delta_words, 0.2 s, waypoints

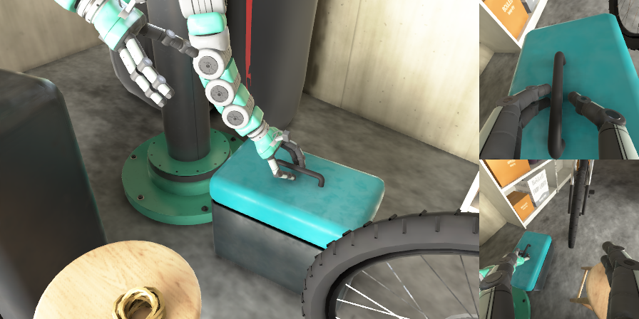R -104 326 634, 75 64 -15, -23 4 -97, 126, tips 0 -75 146, 12 74 147, -12 74 147. L 157 751 870, 66 74 -14, -49 27 -83, 25, tips 0 22 145, 12 -20 146, -12 -20 146. Camera 1114, 0 63 77, 100 0 0

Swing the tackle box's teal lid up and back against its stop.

L right 1 down 3 away 1 tipaway 1 cw 1 close 12t500494500i500507500m500506500
